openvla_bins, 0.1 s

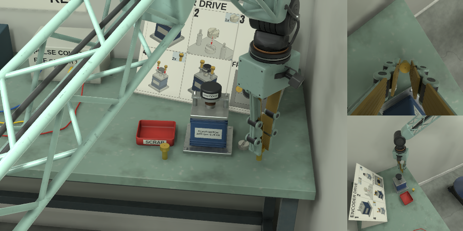R 211 65 1401, 0 83 56, -76 36 -54, 22. Base. Camera 909, 0 -83 -56

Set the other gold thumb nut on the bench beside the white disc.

128 132 131 128 128 128 0 128 128 128
